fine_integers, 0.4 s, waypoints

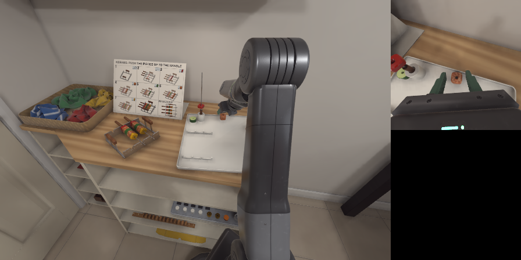R 587 426 178, 37 56 -74, 83 -55 0, 47. Base. Head 40 39. Camera -102 56 673, 60 49 -63, 64 -77 0
58681,42638,17822,-23386,-12581,-8968,4668,0,0,0,6906,6812

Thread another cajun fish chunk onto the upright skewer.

58806,42756,15111,-23381,-12580,-8975,4668,-2,4,-4,6894,6813
